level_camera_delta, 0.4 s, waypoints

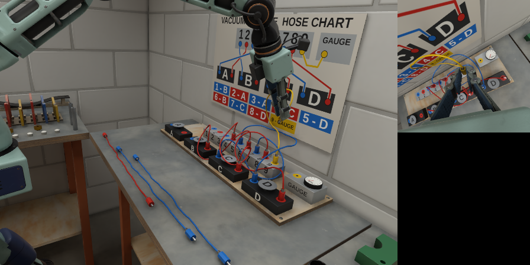R 240 200 721, 40 87 28, 32 16 -94, 14. Base. Camera 1287, 2 36 93, 100 -6 0

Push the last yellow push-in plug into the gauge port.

R551536469503487469486 B500500500
